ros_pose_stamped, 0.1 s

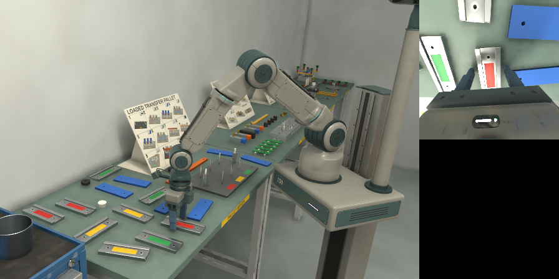R 576 -34 21, 0 0 -100, -68 -74 0, 69. Base. Camera 944 1000 691, -38 -86 -33, -92 39 7
pose: {position: {x: 0.5756, y: -0.0344, z: 0.0208}, orientation: {x: 0.932, y: -0.363, z: -0.001, w: 0.002}}
gripper: {position: 0.0685}
base: {forward: 0.0000, left: 0.0000, turn_left: 0.000}

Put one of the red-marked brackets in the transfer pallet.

pose: {position: {x: 0.5757, y: -0.0343, z: 0.0147}, orientation: {x: 0.932, y: -0.363, z: 0.000, w: 0.001}}
